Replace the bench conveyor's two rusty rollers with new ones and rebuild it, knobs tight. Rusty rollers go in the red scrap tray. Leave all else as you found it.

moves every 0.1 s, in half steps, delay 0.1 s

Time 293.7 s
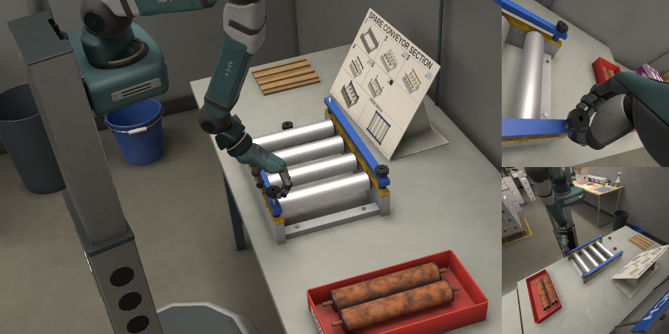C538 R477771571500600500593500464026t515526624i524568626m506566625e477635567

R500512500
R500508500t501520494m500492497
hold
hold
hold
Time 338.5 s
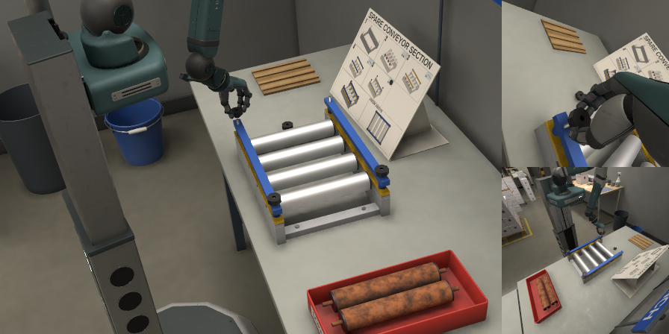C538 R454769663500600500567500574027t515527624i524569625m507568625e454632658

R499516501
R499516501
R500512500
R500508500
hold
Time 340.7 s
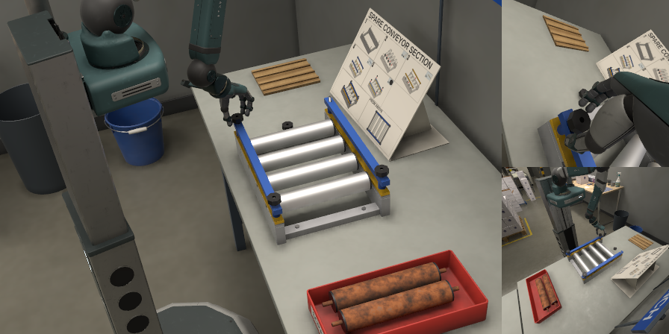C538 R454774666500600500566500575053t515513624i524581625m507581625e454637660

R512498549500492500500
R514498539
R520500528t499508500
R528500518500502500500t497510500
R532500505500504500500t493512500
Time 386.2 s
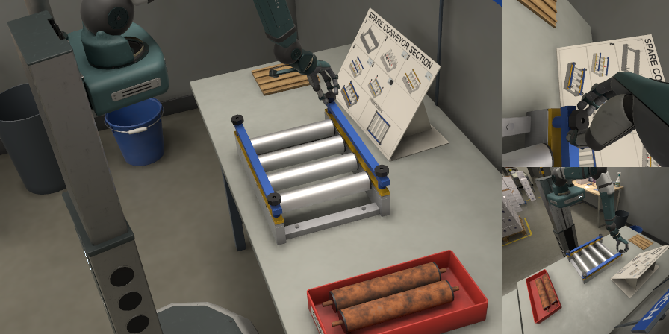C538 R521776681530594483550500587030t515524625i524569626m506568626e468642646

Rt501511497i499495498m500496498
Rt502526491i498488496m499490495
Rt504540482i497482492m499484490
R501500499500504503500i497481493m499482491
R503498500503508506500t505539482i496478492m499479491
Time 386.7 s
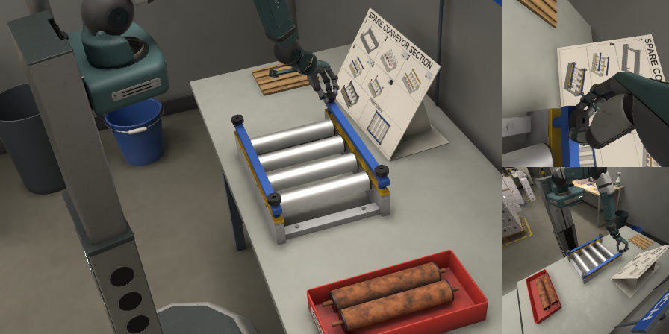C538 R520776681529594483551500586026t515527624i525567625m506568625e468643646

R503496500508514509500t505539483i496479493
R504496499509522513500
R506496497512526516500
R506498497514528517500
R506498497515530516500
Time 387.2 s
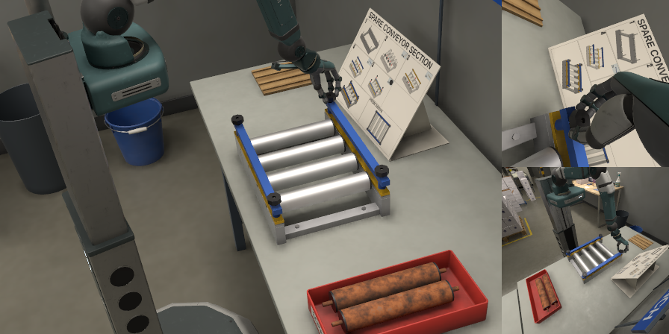C538 R521776681514598487567500575026t514526624i524567625m505567625e469642644

R506498497516530515500
R504498496518530513500
R504498496518532513500
R504498496518532513500
R504498496518530511500i496479492m501482492
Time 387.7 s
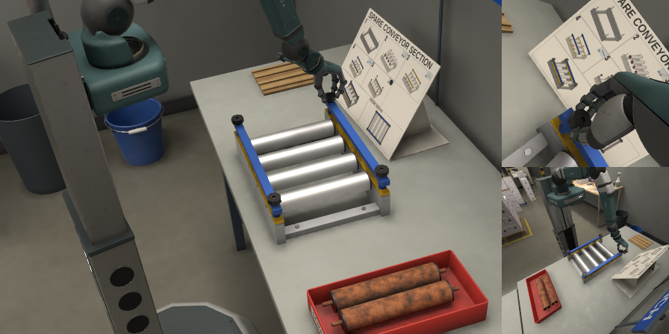C538 R521776681499600501585500553025t512526624i524567626m505566625e470642643

R503498494519530509500
R503498494521532508500t509540482m500482493
R502500496521530508500
R502500496520526506500
R502500496515520505500t512539482
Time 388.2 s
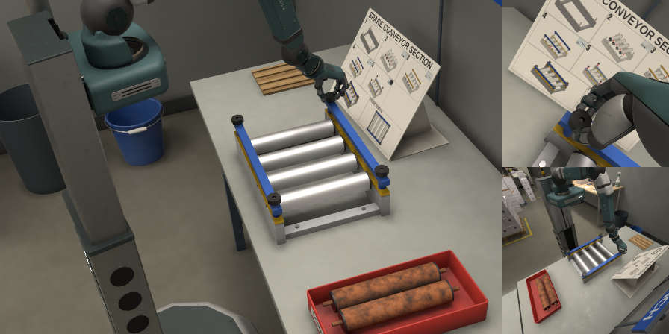C538 R521776681494598520596500528025t510527624i523566626m505566624e471643642

R502500496511516503500
hold
R501498499503504500500t514539482i498479492
hold
hold
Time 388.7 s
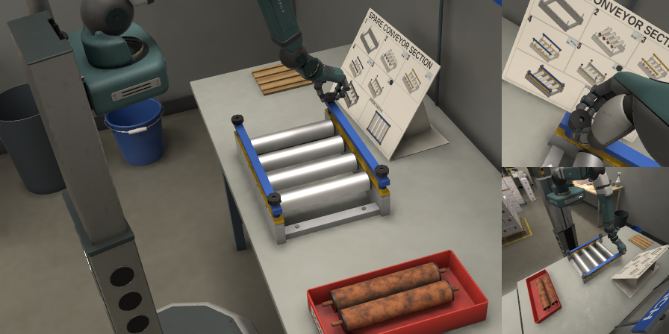C538 R521776681494596526598501522024t511527624i525566626m505566624e471643641

R503498500499496499500t512534486i496481493m500485494
R501498501494492497500t505515496i498492498m500494498
R501496504489484497500t499499500i500501500m500501500
R501496504483478494500t499497500i500503500m500503500
R501498504482474492500t499496500i500505500m500505500
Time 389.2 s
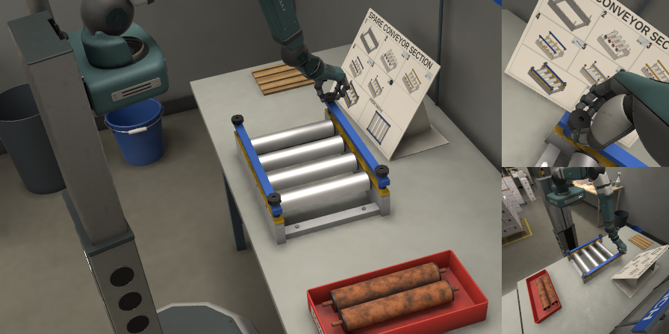C538 R521775681494598517595500533029t511524624i525568626m505567624e471642642

R500498506481472491500t501489499i500512499m500514500
R498500504481470491500t503489500i499509500m501510501
R497500506482470489500t504492500
R496500504482470489500t503499500i499501500
R496500504483470488500
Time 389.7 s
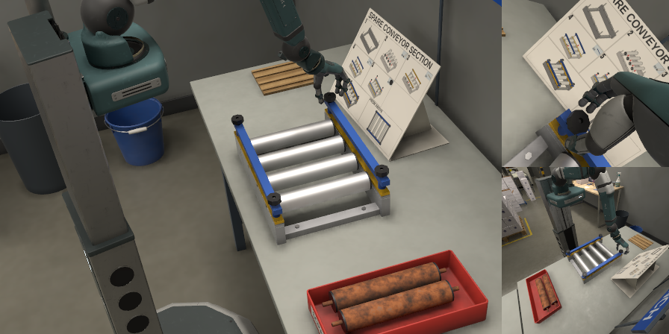C538 R521775681502600498582499558051t515513624i524578626m506579625e470642643

R497500503485470487500
R496502501484470485500
R496502501484470485500
R496500501485472484500
R494500503488474484500
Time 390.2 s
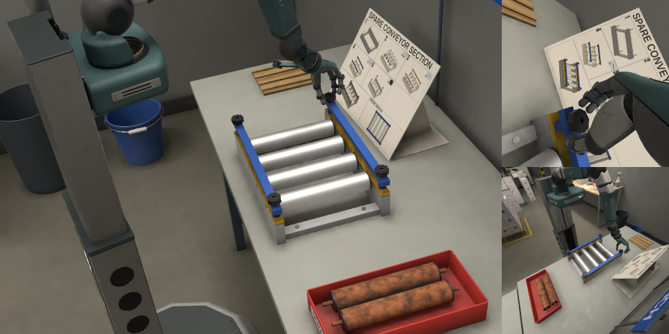C538 R521775681519597486562499578049t515515624i524578625m506579625e469642645

R496500504489476485500t500505500i500495500m500495500
R499502501492482488500
R499502499495488491500t500505500
R499500499t500504500
Rt501513498i499494499m500494498
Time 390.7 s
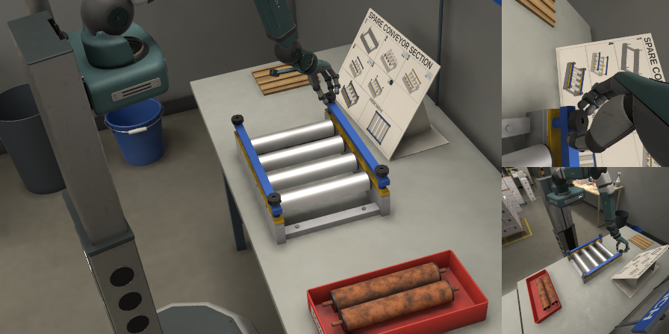C538 R521775681530594483550500587039t515520624i524573625m506574625e468642646

R500500500500500500500t500503500i500498500m500497500
R500500500t501511498i499493499m500493498
Rt502523494i499489498m500489497
Rt504535487i498483495m500484494
hold
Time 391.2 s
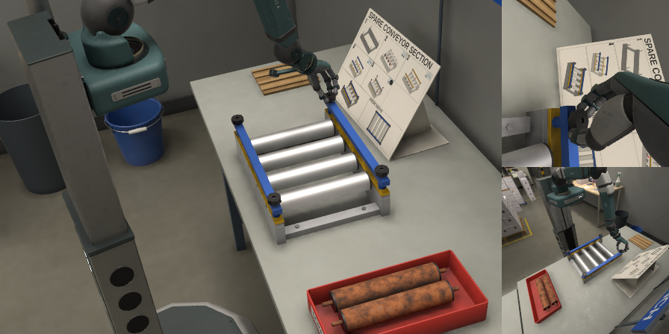C538 R521775681530594483550500587026t515526624i523567625m506567624e468642646

R501498501501502501500t504537485i498481494m499484494
R501498501504506504500
R504498502507512507500t505536485
R506498500509518513500m500484494
R506498500512524516500
R507498499514528517500
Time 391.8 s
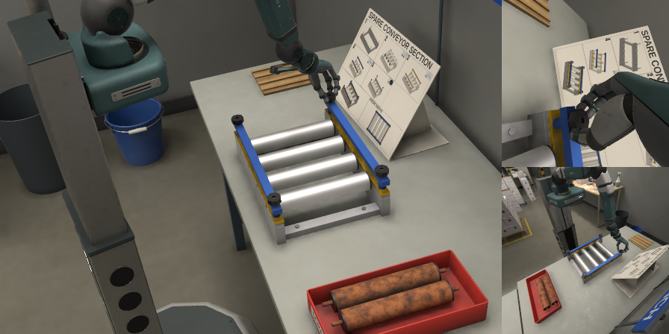C538 R521775681521597485559499581026t512525624i524566625m505566624e469642645

R506498497515530516500t509537484i497483494
R506498497518532516500
R507498496518532516500
R507498496518532513500t513538484
R506498495518532513500
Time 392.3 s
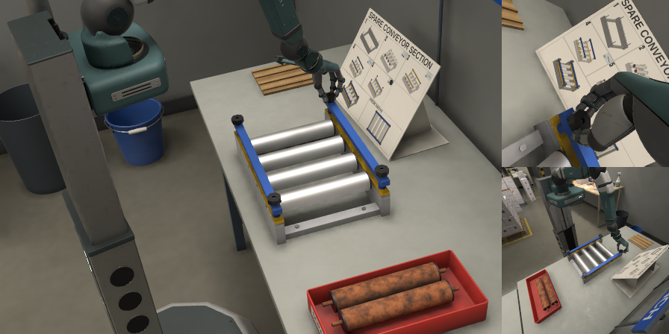C538 R521775681504600496579499561025t509526623i523565625m506566624e470642643

R506500495519532512500
R506500495521532511500
R504500493521532511500t515538484
R503500494521530508500
R503500494521528508500
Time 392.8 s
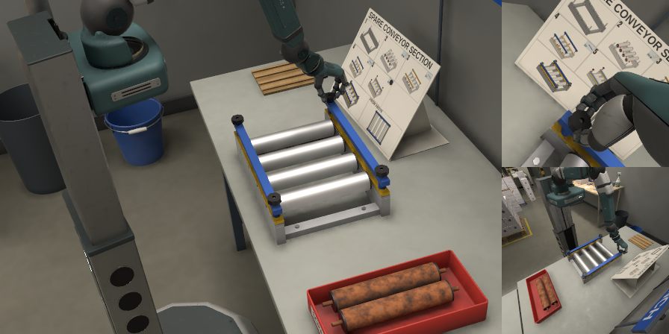C538 R521775681495599514593499537025t508526623i523565625m506566624e470642642

R503502494517524506500t517537484
R503502494513518505500
R504502496508514503500t519538484
hold
R503500497503504500500t520538483i497483494
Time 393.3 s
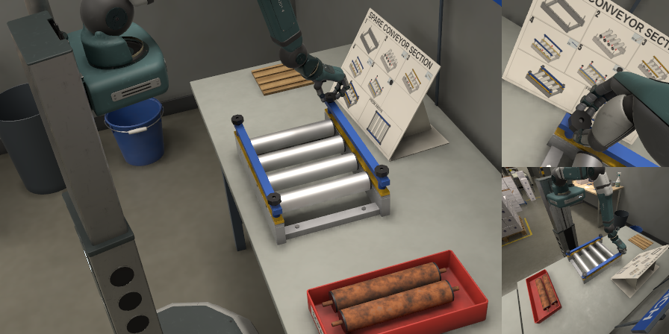C538 R521775681494597526598500522025t508526623i524565625m506567624e471643642

hold
hold
Rt512520494i498491497m500491497
Rt499500500i500499500m500499500
Rt500498500i500502500m500502500
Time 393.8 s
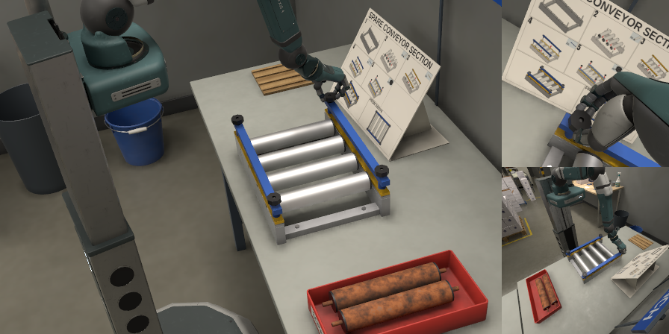C538 R521775681495596526598499522026t508525623i524566625m506567624e471643642

Rt500496500i500504500m500504500
Rt503490500i500511500m500511501
Rt507491501i500511500
Rt507493501i500506500m500505501
Rt505499501
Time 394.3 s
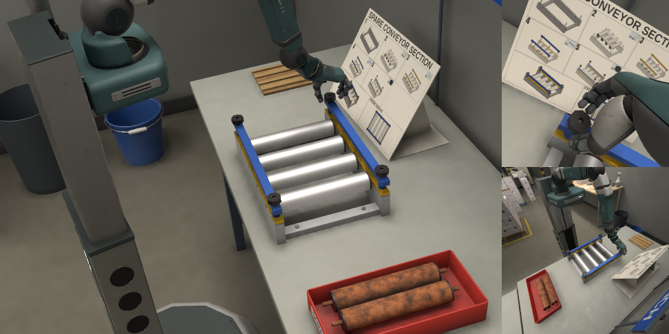C538 R521775681495596527598500521048t512515624i524577625m506577625e471643641

R500492500t502498500i500503500m500503500
R500476500
R492460494497498500500t501490500i500511500m500512500
R478450485496494498500
R461444473493492498500t501490500i500510500m500510500
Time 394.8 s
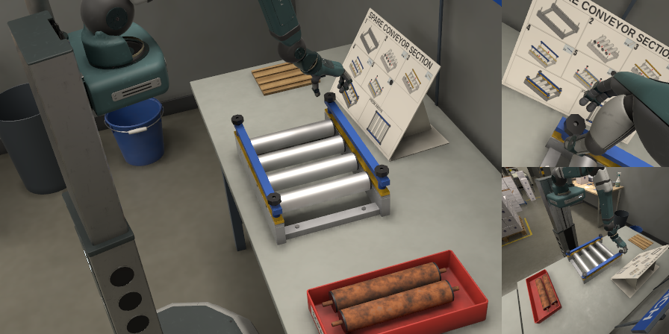C538 R519767679495597525597499523063t515508624i524586625m506586625e470635640

R445442461489488497500t500487500i500513500m500513500
R437444455487486495500t500491500i500509500m500509500
R439446458489486497500t500488499i500509500m500511500
R450456467490488498500i500507499m500508500
R464470476493490498500m500506500
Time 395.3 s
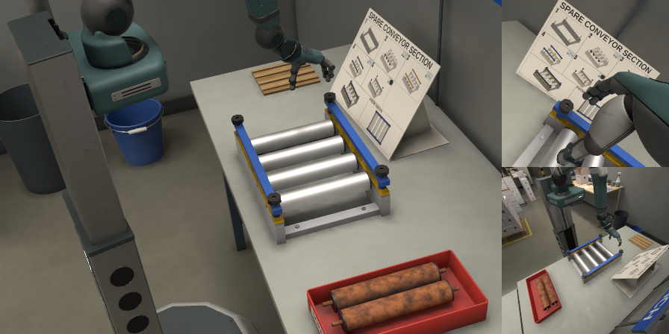C538 R505753668496599515594498534094t515492624i524601625m506602626e464616636

R471476481493492498500t500497500i500504500m500503500
R471474481494492500500
R460466475493492498500t500498500i500502500m500502500
R448454464490488498500
R441446460489486497500
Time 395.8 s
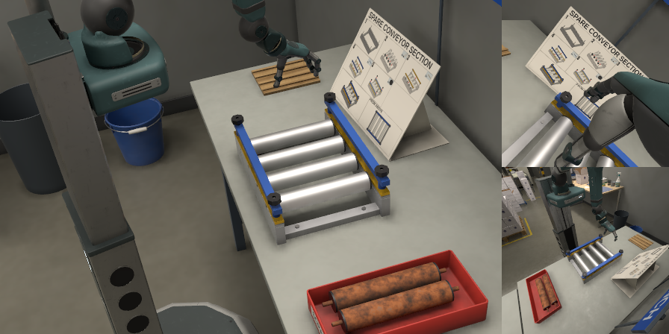C538 R494744660498600508591499542096t515489623i524605625m506606626e458605633

R439446458489486497500
R450456464490488498500
R464468476493492498500
R478482485496494498500
hold
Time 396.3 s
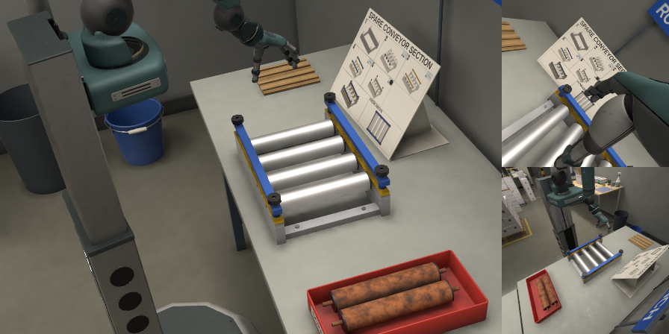C538 R483733652501600501586499551096t515488623i524606624m506606626e450593627

R499500499499500501500
hold
hold
hold
hold
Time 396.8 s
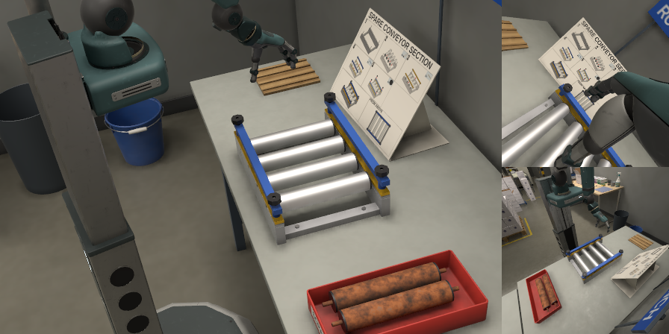C538 R482733651500600501586500551096t515488623i524606624m506606626e450593627

hold
hold
hold
hold
hold
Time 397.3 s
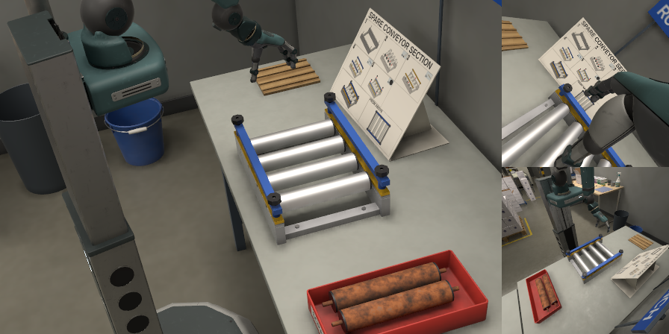C538 R483733651500600501586500551096t515488623i524606624m506606626e450593627

hold
hold
hold
hold
hold
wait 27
done
